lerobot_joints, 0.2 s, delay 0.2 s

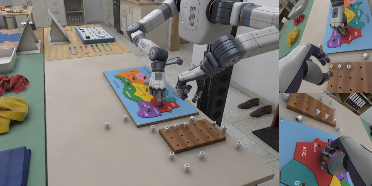R joints 63 -5 -96 86 -137 51 -143, 395 247 28, -2 2 -100, 42 91 2, 5, tips 15 37 124, 24 58 125, 6 57 125, -11 42 56, -22 42 51. L joints 91 98 -100 99 123 -65 -69, 400 479 169, 0 0 -100, -50 87 0, 23, tips 15 -28 125, 24 -66 125, 7 -66 125, -10 -40 66, -21 -39 60. Torso joints 700. Base. Camera 823 1079 549, -32 -83 -46, -94 35 1
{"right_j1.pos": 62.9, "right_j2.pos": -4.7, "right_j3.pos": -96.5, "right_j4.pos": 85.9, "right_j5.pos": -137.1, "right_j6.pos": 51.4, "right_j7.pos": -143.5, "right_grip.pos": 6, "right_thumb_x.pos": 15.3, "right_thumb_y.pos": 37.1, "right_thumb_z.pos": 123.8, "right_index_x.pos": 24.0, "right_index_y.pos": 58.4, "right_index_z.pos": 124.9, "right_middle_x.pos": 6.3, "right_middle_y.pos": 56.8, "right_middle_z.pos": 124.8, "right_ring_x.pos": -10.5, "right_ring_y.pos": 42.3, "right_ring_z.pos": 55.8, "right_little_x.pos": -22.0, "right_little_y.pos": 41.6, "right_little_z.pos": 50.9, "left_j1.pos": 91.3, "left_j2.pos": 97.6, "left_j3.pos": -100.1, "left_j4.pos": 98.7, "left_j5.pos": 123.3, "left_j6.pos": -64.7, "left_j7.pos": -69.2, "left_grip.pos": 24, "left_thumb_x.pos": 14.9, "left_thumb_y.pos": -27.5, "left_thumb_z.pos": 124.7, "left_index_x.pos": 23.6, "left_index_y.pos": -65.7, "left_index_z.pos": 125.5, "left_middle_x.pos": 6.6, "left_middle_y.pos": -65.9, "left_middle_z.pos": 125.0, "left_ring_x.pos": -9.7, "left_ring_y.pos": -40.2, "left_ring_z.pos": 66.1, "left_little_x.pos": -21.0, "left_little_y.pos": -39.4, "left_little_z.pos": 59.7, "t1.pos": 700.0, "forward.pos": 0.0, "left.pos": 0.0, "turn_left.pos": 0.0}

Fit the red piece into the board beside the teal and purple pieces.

{"right_j1.pos": 63.1, "right_j2.pos": -4.6, "right_j3.pos": -96.4, "right_j4.pos": 86.1, "right_j5.pos": -137.0, "right_j6.pos": 51.6, "right_j7.pos": -143.4, "right_grip.pos": 8, "right_thumb_x.pos": 15.2, "right_thumb_y.pos": 34.9, "right_thumb_z.pos": 123.9, "right_index_x.pos": 24.1, "right_index_y.pos": 60.9, "right_index_z.pos": 124.8, "right_middle_x.pos": 6.3, "right_middle_y.pos": 58.9, "right_middle_z.pos": 124.9, "right_ring_x.pos": -10.8, "right_ring_y.pos": 42.6, "right_ring_z.pos": 55.6, "right_little_x.pos": -21.5, "right_little_y.pos": 41.6, "right_little_z.pos": 50.8, "left_j1.pos": 91.3, "left_j2.pos": 97.6, "left_j3.pos": -100.1, "left_j4.pos": 98.7, "left_j5.pos": 123.3, "left_j6.pos": -64.7, "left_j7.pos": -69.2, "left_grip.pos": 25, "left_thumb_x.pos": 14.7, "left_thumb_y.pos": -27.6, "left_thumb_z.pos": 124.8, "left_index_x.pos": 24.1, "left_index_y.pos": -66.4, "left_index_z.pos": 125.5, "left_middle_x.pos": 6.5, "left_middle_y.pos": -66.3, "left_middle_z.pos": 125.0, "left_ring_x.pos": -9.7, "left_ring_y.pos": -40.2, "left_ring_z.pos": 66.0, "left_little_x.pos": -21.6, "left_little_y.pos": -39.5, "left_little_z.pos": 59.3, "t1.pos": 700.0, "forward.pos": 0.0, "left.pos": -0.1, "turn_left.pos": 0.0}
